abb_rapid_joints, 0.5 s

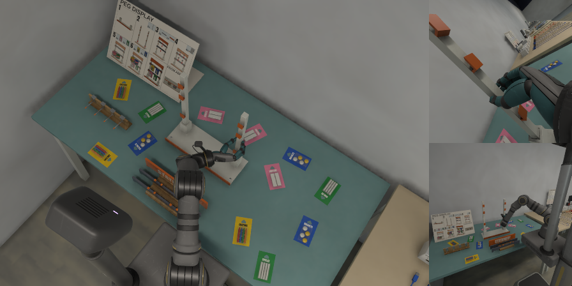R joints -34 56 5 97 74 -86 61, 567 148 979, 100 0 -2, 0 -100 1, 16, tips 13 25 105, 20 54 105, 5 54 106. Torso joints 586. Base. Camera -93 -154 2453, 37 23 -90, 59 -81 4
MoveAbsJ [-33.7,55.5,5.4,97.0,73.8,-86.0,61.1], vmax, fine, tool0;
g_MoveTo 16.0;
Set_thumb [13.3,25.2,104.8];
Set_index [20.2,53.9,105.2];
Set_middle [5.2,53.7,105.5];
Set_torso [585.8];
Set_base [0.0,0.0,0.0];

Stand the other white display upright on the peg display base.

MoveAbsJ [-35.4,51.5,6.8,106.0,74.8,-88.1,62.9], vmax, fine, tool0;
g_MoveTo 27.5;
Set_thumb [13.4,17.6,105.0];
Set_index [20.3,60.7,105.4];
Set_middle [5.2,60.6,105.7];
Set_base [0.1,0.1,0.0];
